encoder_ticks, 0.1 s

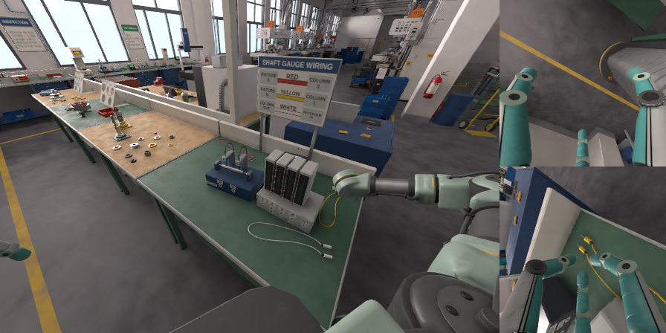R joints 79 86 -106 110 54 -90 -43, 411 -653 138, 33 -69 -64, -27 58 -77, 26, tips 0 -21 146, 18 11 146, -18 11 146. L joints 125 65 -103 112 -115 127 -88, 399 355 358, 0 0 -100, 0 -100 0, 142, tips 0 82 147, 71 -41 147, -71 -41 147. Torso joints 455. Base. Head -24 37. Camera 104 -36 656, 73 -33 -60, -41 -91 0
2946,3022,847,3305,2660,1019,1564,26,0,-21,146,18,11,146,-18,11,146,3472,2786,871,3323,745,3494,1052,142,0,82,147,71,-41,147,-71,-41,147,455,0,0,2048,1771,2464

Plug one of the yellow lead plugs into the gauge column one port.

2903,2971,827,3185,2577,1168,1513,26,0,-21,146,18,11,147,-18,11,147,3472,2785,871,3322,745,3494,1051,142,0,82,147,71,-41,147,-71,-41,147,455,0,0,2048,1771,2464
